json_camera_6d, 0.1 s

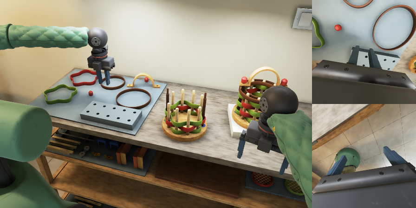R 309 169 771, 1 83 56, 85 29 -44, 110. L -240 -104 1211, 3 82 57, 94 17 -30, 28. Camera 718, -1 -82 -57
{"right": {"position": [0.309, 0.169, 0.771], "rotation": [0.531, -0.483, 0.696, 0.847, 0.291, -0.444], "gripper": 0.110}, "left": {"position": [-0.240, -0.104, 1.211], "rotation": [0.345, -0.542, 0.766, 0.938, 0.171, -0.301], "gripper": 0.028}}

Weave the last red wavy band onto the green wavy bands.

{"right": {"position": [0.309, 0.170, 0.771], "rotation": [0.531, -0.483, 0.697, 0.848, 0.291, -0.444], "gripper": 0.110}, "left": {"position": [-0.283, -0.117, 1.248], "rotation": [0.228, -0.557, 0.799, 0.973, 0.114, -0.199], "gripper": 0.028}}
